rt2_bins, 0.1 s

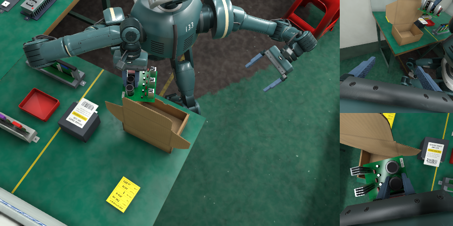R 293 -203 243, 32 -10 -94, -32 -95 0, 29. L 355 279 215, 19 -77 -61, -97 -24 1, 110. Base. Camera 857 -273 1173, -40 17 -90, 25 96 7

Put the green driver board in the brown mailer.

0 137 138 115 127 128 115 255 128 128 128 128 128 128 0 128 128 128
